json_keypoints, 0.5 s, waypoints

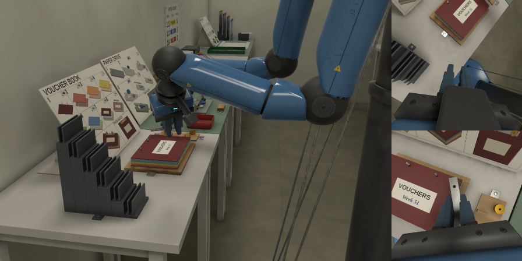R 481 -399 76, 47 16 -87, 32 -95 0, 17. L 445 -18 194, 0 -53 -85, -94 -28 18, 16. Base. Camera 415 933 533, -3 -94 -34, -100 3 0
{"right": {"points": [425.2, -418.2, 180.0, 475.3, -381.5, 75.6, 487.3, -416.7, 75.7]}, "left": {"points": [445.3, 46.2, 295.7, 428.6, -22.8, 197.3, 462.1, -12.8, 191.0]}, "base": [0.0, 0.0, 0.000]}

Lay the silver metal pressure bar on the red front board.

{"right": {"points": [477.4, -382.0, 187.4, 504.7, -327.9, 83.3, 520.9, -340.1, 83.2]}, "left": {"points": [445.3, 46.3, 295.7, 428.6, -22.7, 197.3, 462.1, -12.7, 191.0]}}
